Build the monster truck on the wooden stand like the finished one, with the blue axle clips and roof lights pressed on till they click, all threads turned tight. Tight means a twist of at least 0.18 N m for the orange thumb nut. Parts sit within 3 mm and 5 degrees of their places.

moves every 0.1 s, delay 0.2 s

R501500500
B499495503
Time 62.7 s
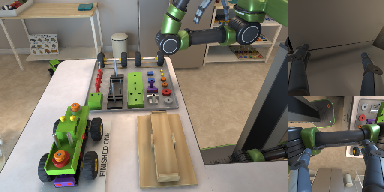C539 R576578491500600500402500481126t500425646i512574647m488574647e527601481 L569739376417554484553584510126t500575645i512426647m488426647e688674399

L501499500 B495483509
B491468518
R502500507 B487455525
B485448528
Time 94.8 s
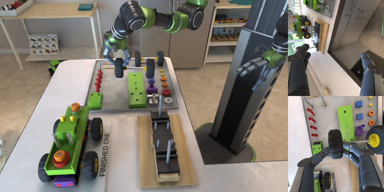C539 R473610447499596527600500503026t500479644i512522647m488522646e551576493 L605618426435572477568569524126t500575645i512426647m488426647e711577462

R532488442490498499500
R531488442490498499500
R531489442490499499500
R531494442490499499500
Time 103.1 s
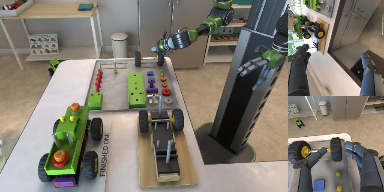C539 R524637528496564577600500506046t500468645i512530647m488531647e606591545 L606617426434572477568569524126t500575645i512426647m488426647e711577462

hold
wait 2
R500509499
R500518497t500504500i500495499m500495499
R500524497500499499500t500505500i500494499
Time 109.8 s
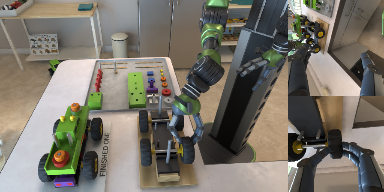C539 R535635365504587451600500507026t500478644i512521646m488521646e575575476 L605618425434572477568569524126t500575645i512426647m488426647e711577462

hold
hold
hold
R501500502500500500500
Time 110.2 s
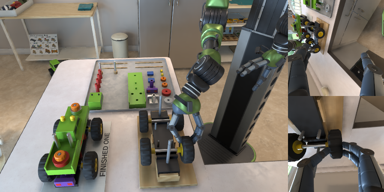C539 R535635365503587450600500507026t500478644i512521646m488521646e575575477 L606618425434572477568569524126t500575645i512426647m488426647e711577462

R502502502
R502504502
R502506502
R501507501500499500500
R500507501
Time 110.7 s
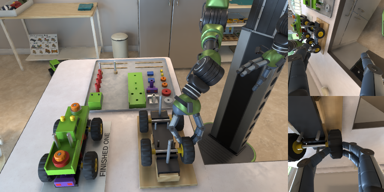C539 R535636366504587450600500507026t500478644i512521646m488521646e575575477 L605618425434572477568569524126t500575645i512426647m488426647e711577462

R500507501
R500507502
hold
hold
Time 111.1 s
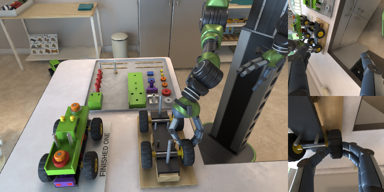C539 R536639365504587451600500508026t500478644i512521646m488521646e575575476 L605618425434572477568569524126t500575645i512426647m488426647e711577462

hold
R500498502t500518494i500484495m500485495
R500497502500501500500t500506498i500494498m500495498
R500496501t500499500i500501500m500501500
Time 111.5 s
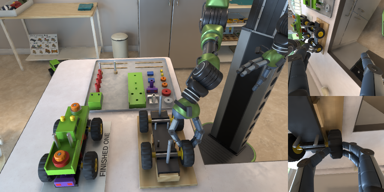C539 R536640365504587450600500508026t500478644i512521646m488521646e575575476 L606618425434572477568569524126t500575645i512426647m488426647e711577462

Rt500498500i500502500m500502500
Rt500498500i500503500m500503500
R501497502t500497500i500503500m500503500
R500486502
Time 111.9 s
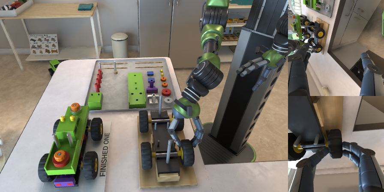C539 R536639365504587451600500507031t500475645i512523646m488523646e575575476 L606618425434572477568569524126t500575645i512426647m488426647e711577462

R500473503t500497500i500505500m500504500
R499456506501500500500t500496500i500505500m500505500
R498446513t500496500i500505500m500505500
R495447527503500500500
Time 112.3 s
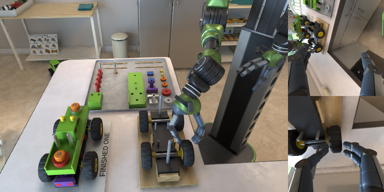C539 R536634366504587450600500507038t500472645i512527646m488527646e575575477 L605618425434572477568569524126t500575645i512426647m488426647e711577462

R493458542504500500500
R491474555506500500500
R489488562507500500500
R488497565507500500500
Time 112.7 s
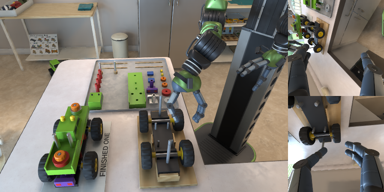C539 R534617375503589454600500507045t500469645i512531646m488531646e575579483 L606618425434572477568569524126t500575645i512426647m488426647e711577462

R488500566507500500500
R488501566507500500500
R488502565507500501500
R488502565507500501500
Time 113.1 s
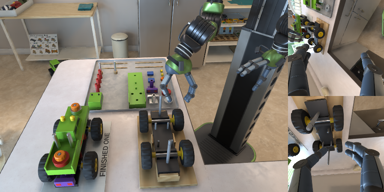C539 R529615398503592461600500507045t500469645i512531646m488531646e577586496 L605618426434572477568569524126t500575645i512426647m488426647e711577462

R488502565508501501500
R488501565508501500500
R489501565508501500500
R489501565507500500500
